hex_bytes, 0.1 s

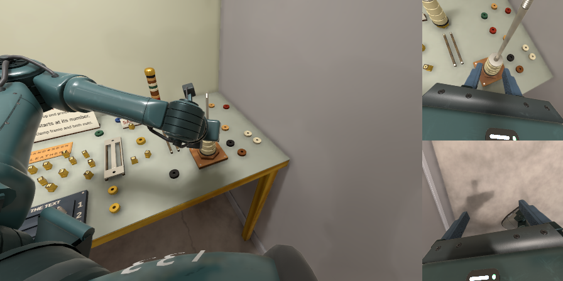R 325 956 -276, -3 98 -19, -83 -13 -54, 110. L -25 320 386, 11 71 70, 99 0 -15, 45. Base. Head 21 42. Camera 1275, 0 67 74, 100 0 0

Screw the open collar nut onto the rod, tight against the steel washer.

80080080080080080000082872F8127FF7C1800979800800800800800
